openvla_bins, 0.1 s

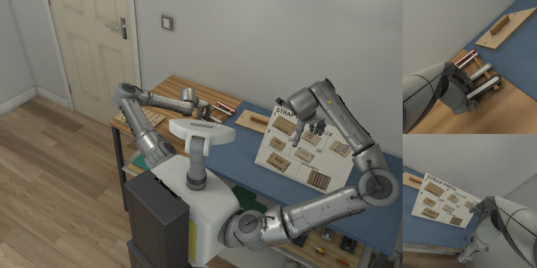R 380 8 1330, -5 76 64, 77 -39 51, 104, tips 9 -10 133, 25 112 135, 7 113 135, -11 113 131. L 10 -84 2005, -2 75 66, -66 49 -57, 30, tips 15 -28 134, 25 -74 135, 7 -74 135, -10 -44 71. Base. Camera 1258, 4 -76 -65

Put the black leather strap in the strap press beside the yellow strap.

128 128 128 128 128 128 255 128 128 128 128 128 128 128 128 128 128 128 128 128 128 128 128 128 128 62 128 126 128 128 130 128 128 130 128 128 128 128 128 128 128
